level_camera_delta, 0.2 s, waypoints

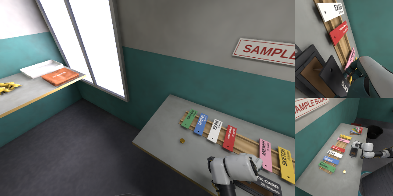R 448 592 183, 48 82 -30, 55 -1 84, 30, tips 15 14 124, 15 73 125, 6 45 63, -10 43 56, -22 42 51. Base. Camera 662, 0 64 77, 100 0 0

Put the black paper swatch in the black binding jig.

R500506500500500500485t502518497i502482496m500500500r500500500l501499500 B500500500
